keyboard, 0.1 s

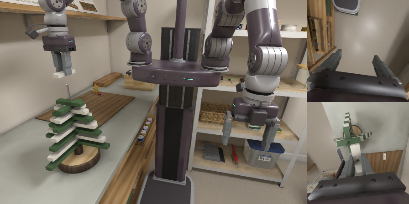R -325 159 644, -1 100 0, -97 -1 25, 23. L 262 292 412, 0 100 0, 98 0 -21, 94. Base. Camera 531, 1 39 92, 100 -2 0

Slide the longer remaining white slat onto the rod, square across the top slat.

R> d1 s1 x23
